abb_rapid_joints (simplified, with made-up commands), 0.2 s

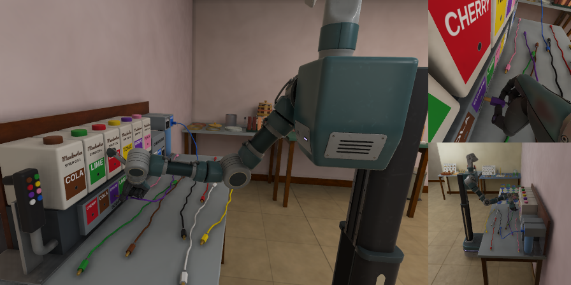R joints 33 5 -24 73 -20 -93 121, 658 -166 874, 46 9 -88, -7 -99 -13, 3, tips 18 34 107, 18 59 107, 6 45 62, -10 42 56, -22 41 51. Torso joints 781. Base. Camera 260 577 1290, 10 -97 -23, -99 -11 3
MoveAbsJ [33.5,5.5,-24.4,73.0,-19.8,-93.2,121.5], v10, fine, tool0;
g_MoveTo 3.2;
Set_thumb [17.8,33.9,106.7];
Set_index [18.3,59.2,107.0];
Set_middle [6.3,45.1,62.2];
Set_ring [-9.9,42.1,56.1];
Set_little [-21.7,41.2,50.8];
Set_torso [781.1];
Set_base [0.0,0.0,0.0];

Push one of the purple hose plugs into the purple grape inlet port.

MoveAbsJ [33.5,5.4,-24.4,72.9,-19.8,-93.1,121.4], v10, fine, tool0;
g_MoveTo 0.0;
Set_thumb [19.9,53.6,94.6];
Set_index [21.5,42.0,96.6];
Set_middle [6.3,44.3,62.8];
Set_ring [-10.4,41.6,56.7];
Set_little [-21.4,41.2,50.7];
Set_base [0.0,-0.1,0.0];
